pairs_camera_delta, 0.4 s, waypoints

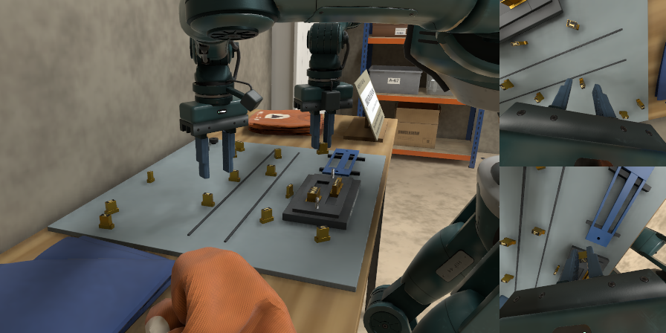R 151 -52 918, 1 94 34, 96 -10 25, 16. L -60 2 775, 1 94 34, -80 21 -56, 39. Base. Camera 355, -1 -94 -34

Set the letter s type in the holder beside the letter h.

R: position x=-21 y=+47 z=-104 rotation rx=+0.1 ry=+30.6 rz=+10.9 grip=-5 | L: position x=+0 y=+0 z=+0 | base forward=+0 left=+0 turn_left=+0.0
